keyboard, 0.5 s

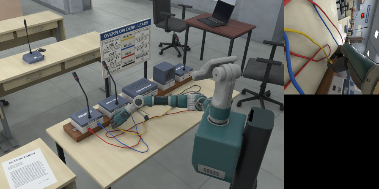R -163 1093 1329, -51 78 35, -56 1 -83, 2, tips 15 35 124, 16 59 126, 6 44 69, -10 40 61, -21 40 55. Base. Camera 1128, 0 55 84, 100 0 0

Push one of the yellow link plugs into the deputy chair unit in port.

> d7 r41 s2 x2 thumb 0 2 -1 index 0 -2 -1 middle 0 0 -5 ring 0 2 -3 little -1 1 -3
